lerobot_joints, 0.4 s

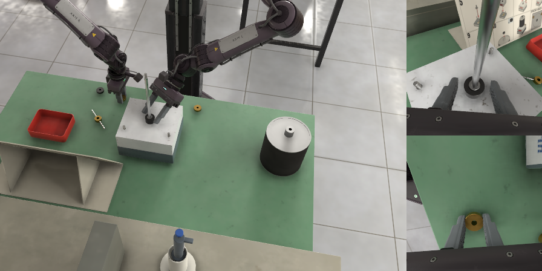R joints 74 37 -126 105 -48 -23 -113, 330 -167 775, 0 0 -100, 100 -8 0, 27. L joints 75 37 -123 108 5 -39 -90, 495 5 903, 63 -44 -64, -57 -82 1, 52. Torso joints 817. Base. Camera 1376 309 2025, -59 -8 -80, -18 98 4
{"right_j1.pos": 74.0, "right_j2.pos": 37.3, "right_j3.pos": -125.7, "right_j4.pos": 104.8, "right_j5.pos": -47.8, "right_j6.pos": -23.0, "right_j7.pos": -112.7, "right_grip.pos": 24, "left_j1.pos": 75.0, "left_j2.pos": 36.5, "left_j3.pos": -122.9, "left_j4.pos": 108.1, "left_j5.pos": 4.9, "left_j6.pos": -39.1, "left_j7.pos": -89.7, "left_grip.pos": 47, "t1.pos": 816.6, "forward.pos": 0.0, "left.pos": 0.0, "turn_left.pos": 0.0}

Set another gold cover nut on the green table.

{"right_j1.pos": 74.0, "right_j2.pos": 37.3, "right_j3.pos": -125.6, "right_j4.pos": 104.5, "right_j5.pos": -47.7, "right_j6.pos": -22.8, "right_j7.pos": -112.9, "right_grip.pos": 34, "left_j1.pos": 74.5, "left_j2.pos": 35.7, "left_j3.pos": -122.7, "left_j4.pos": 106.9, "left_j5.pos": 4.8, "left_j6.pos": -38.7, "left_j7.pos": -89.5, "left_grip.pos": 11, "t1.pos": 816.6, "forward.pos": -0.1, "left.pos": -0.1, "turn_left.pos": 0.0}
